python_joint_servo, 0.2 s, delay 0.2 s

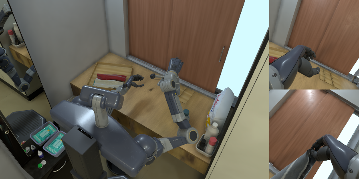R joints 19 78 -44 94 21 -62 36, 646 -40 1275, 75 24 -61, 59 18 79, 0, tips 17 46 121, 22 59 126, 4 55 125, -13 51 122, -28 53 109. L joints 7 15 2 99 31 -31 32, 631 193 1006, 72 -62 -32, -70 -62 -36, 40, tips 15 -19 124, 21 -74 125, 4 -74 125, -13 -75 122, -28 -77 110. Torso joints 553. Base. Camera -413 -544 2235, 55 43 -72, 60 -80 -1
right.servo_j([0.333, 1.363, -0.774, 1.633, 0.368, -1.078, 0.627])
right.gripper.move(0.000)
right.move_thumb(0.017, 0.046, 0.121)
right.move_index(0.022, 0.059, 0.126)
right.move_middle(0.004, 0.055, 0.125)
right.move_ring(-0.013, 0.051, 0.122)
right.move_little(-0.028, 0.053, 0.109)
left.servo_j([0.113, 0.266, 0.039, 1.732, 0.549, -0.538, 0.559])
left.gripper.move(0.040)
left.move_thumb(0.015, -0.019, 0.124)
left.move_index(0.021, -0.074, 0.125)
left.move_middle(0.004, -0.074, 0.125)
left.move_ring(-0.013, -0.075, 0.122)
left.move_little(-0.028, -0.077, 0.110)
torso.move(0.553)
base.move(0.000, 0.000, 0.000)

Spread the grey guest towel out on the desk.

right.servo_j([0.302, 1.388, -0.786, 1.651, 0.347, -1.103, 0.670])
right.move_thumb(0.018, 0.061, 0.114)
right.move_index(0.020, 0.043, 0.120)
right.move_middle(0.005, 0.050, 0.122)
left.servo_j([0.037, 0.180, 0.114, 1.750, 0.466, -0.380, 0.836])
